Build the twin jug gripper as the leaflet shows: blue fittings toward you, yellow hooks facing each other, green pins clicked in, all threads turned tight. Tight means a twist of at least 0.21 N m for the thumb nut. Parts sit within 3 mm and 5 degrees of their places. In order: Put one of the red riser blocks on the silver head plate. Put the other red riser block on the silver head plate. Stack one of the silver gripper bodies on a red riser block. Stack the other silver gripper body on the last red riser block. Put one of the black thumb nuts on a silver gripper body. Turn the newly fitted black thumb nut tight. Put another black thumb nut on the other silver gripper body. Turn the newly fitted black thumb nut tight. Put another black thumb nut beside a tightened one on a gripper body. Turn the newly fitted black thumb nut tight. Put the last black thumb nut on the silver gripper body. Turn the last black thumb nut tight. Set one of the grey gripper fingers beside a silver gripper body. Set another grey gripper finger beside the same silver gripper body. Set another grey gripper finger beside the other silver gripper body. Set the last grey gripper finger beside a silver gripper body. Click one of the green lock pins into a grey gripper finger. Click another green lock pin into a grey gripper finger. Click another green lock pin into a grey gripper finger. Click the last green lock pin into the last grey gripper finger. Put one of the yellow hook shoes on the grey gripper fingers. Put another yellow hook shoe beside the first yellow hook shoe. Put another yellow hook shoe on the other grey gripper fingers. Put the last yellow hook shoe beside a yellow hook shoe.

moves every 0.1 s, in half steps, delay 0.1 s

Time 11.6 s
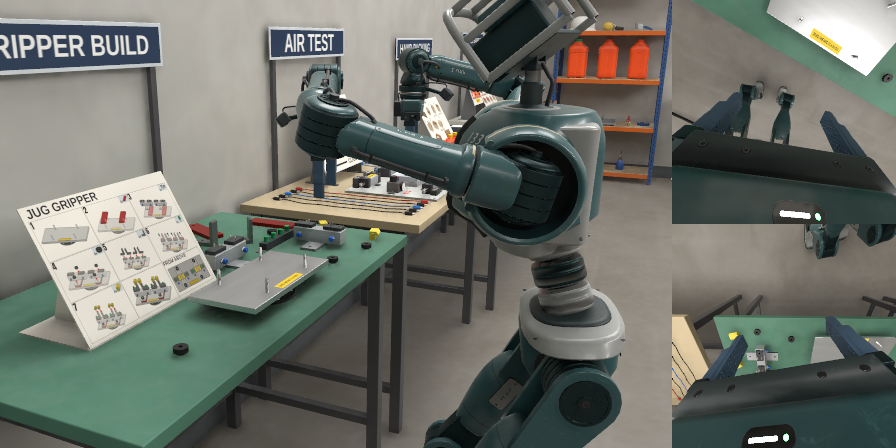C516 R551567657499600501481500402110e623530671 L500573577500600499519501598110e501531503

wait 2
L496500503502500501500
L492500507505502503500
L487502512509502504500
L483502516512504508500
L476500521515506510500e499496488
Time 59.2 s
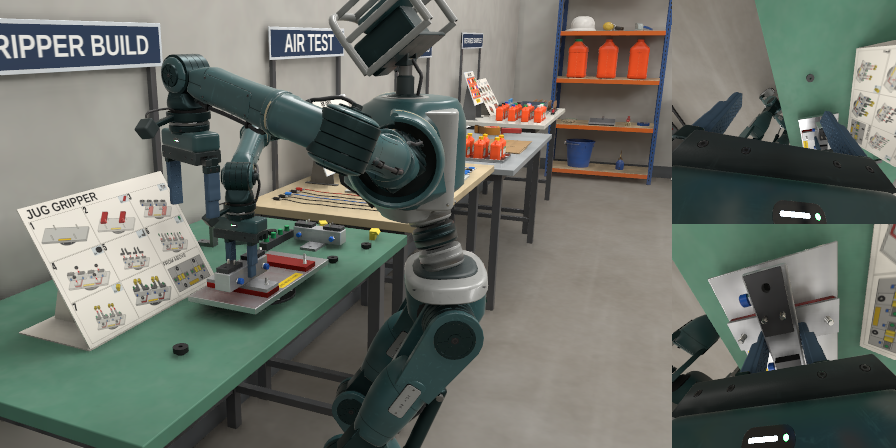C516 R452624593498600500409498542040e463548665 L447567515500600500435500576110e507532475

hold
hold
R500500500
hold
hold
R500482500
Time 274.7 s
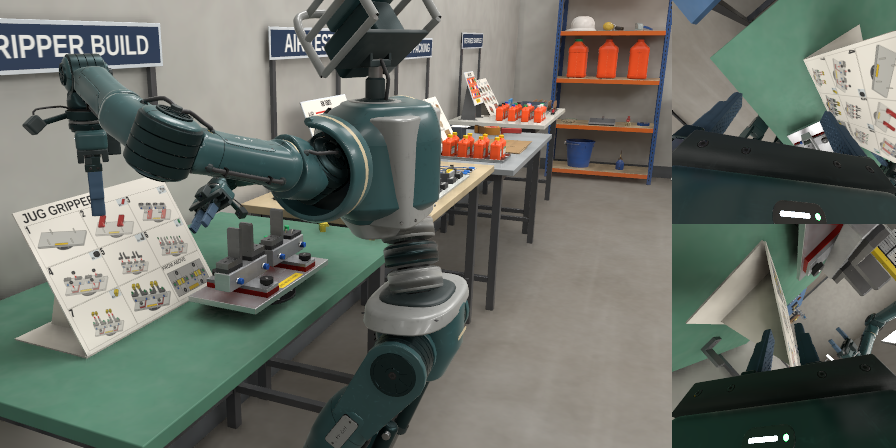C516 R420610640484540410580452464030e505579688 L405567521500600500465500594110e449531463

R518466500537462503500
R520472501546454507500
R519478503549452509500
R520482505549450513500
R517484506548450515500
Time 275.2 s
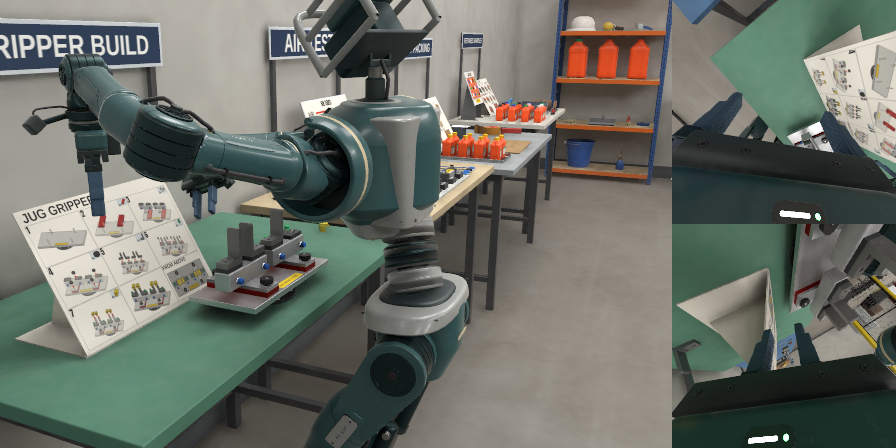C516 R425602641511571430592466481030e495565686 L405567521500600500465500594110e449531463

R516486508546450519500
R514488507545450522500
R512490508543450526500
R507490508540452527500
R505490507534458526500
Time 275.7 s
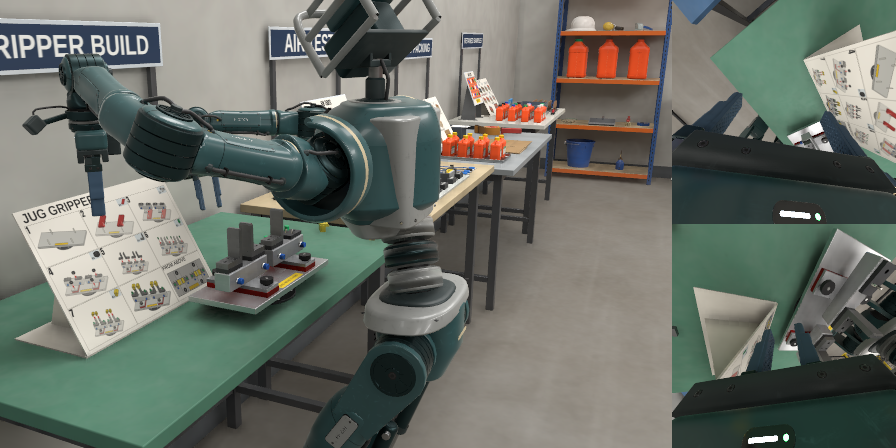C516 R428599643518593469598485513030e490552683 L405567521500600500465500594110e449531463

R504492504528462525500
R503494504522470522500
R503496504516478517500
R501498503510484512500
R502500501505490507500
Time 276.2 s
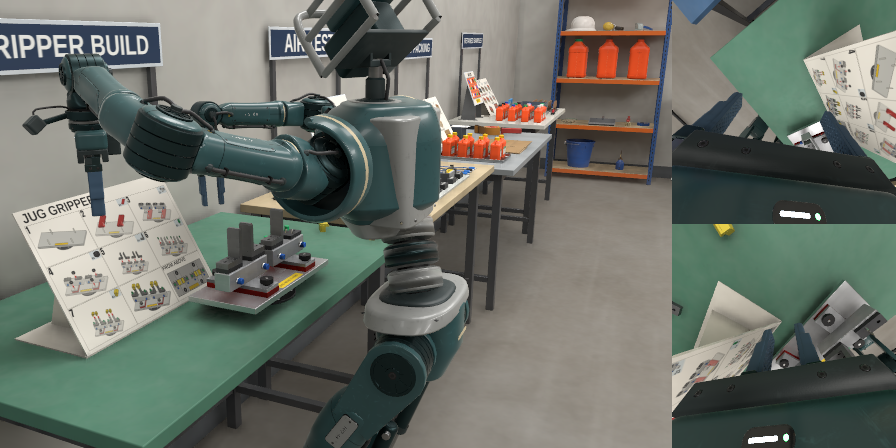C516 R429597644502600498591499543030e492546685 L405567521500600500465500594110e449531463

R500500500503496504500
hold
R500500500
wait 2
B499499504
B497498511
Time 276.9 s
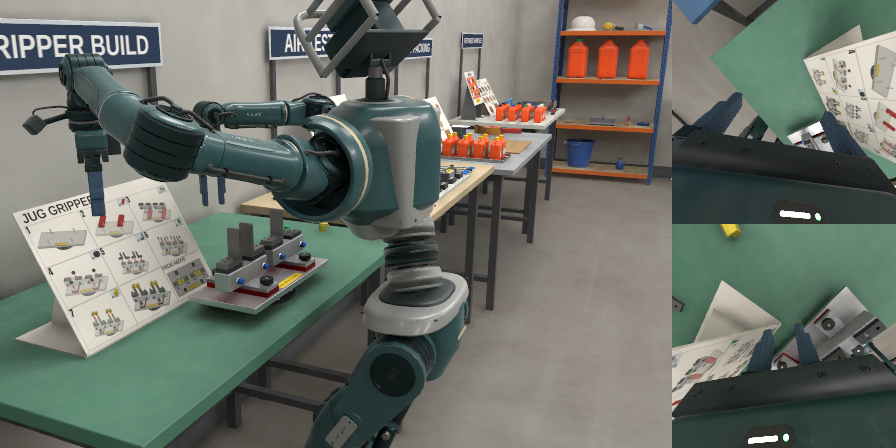C516 R429597645500600500589500545030e493546685 L405567521500600500465500594110e449531463

R500500500 B496496520
B494494528
B492492536
B491491543
B490489551
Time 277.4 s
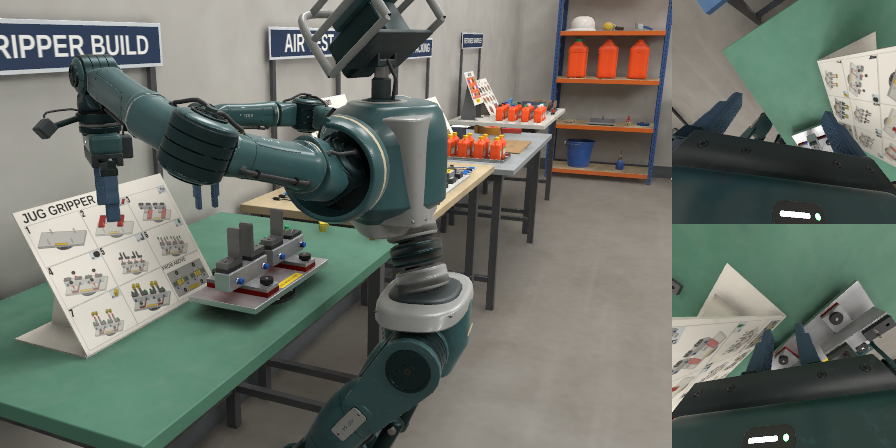C516 R426597636500600500584500554030e487546683 L414567510500600500456500590110e461531458

B488488557
B487486563
B486485568
B485484573
B484483576
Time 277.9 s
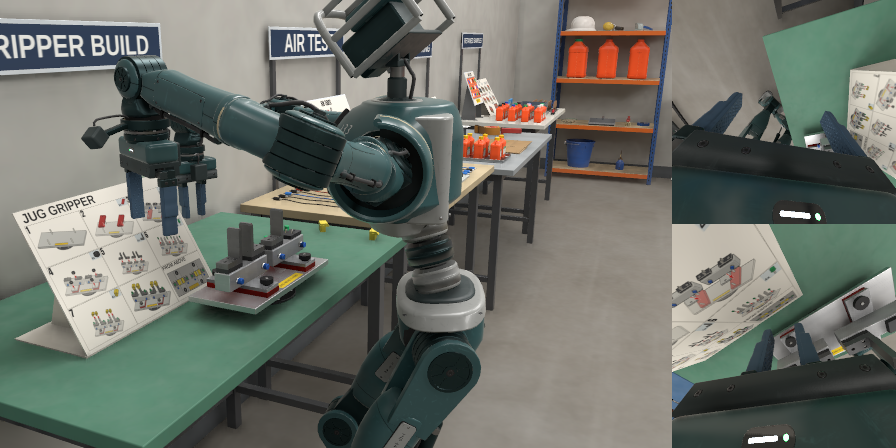C516 R422597615500600500570500572030e472546675 L439567490500600500436500577110e495531449

B484482579
B484482582
B483482584
B483481585
B483481584
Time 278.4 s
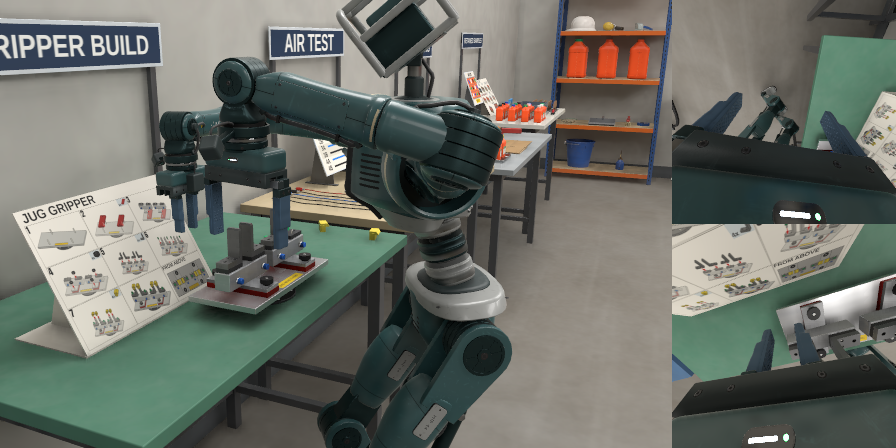C516 R425597586500600500545500589030e454546659 L478567472500600500416500555110e543531450

B484482583
B484482581
B484483579
B484483575
B485484571
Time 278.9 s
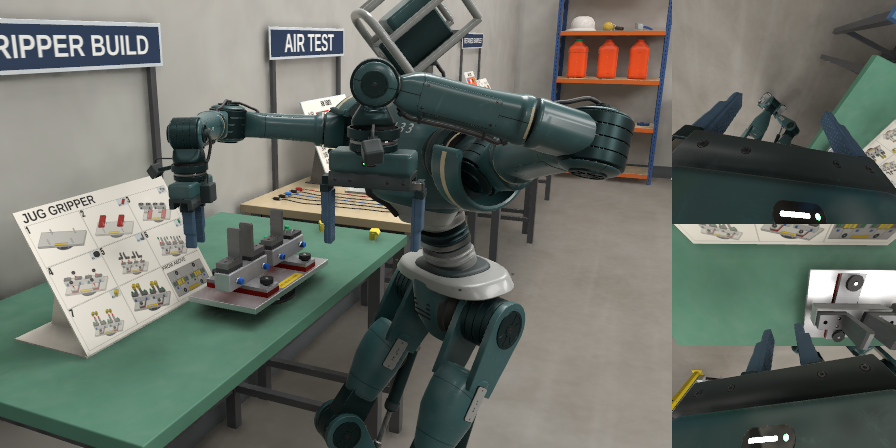C516 R436597560500600500517500599030e442546637 L521567467500600500404500527110e590531465

B487485566
B488487561
B489489555
B490490548
B491491541
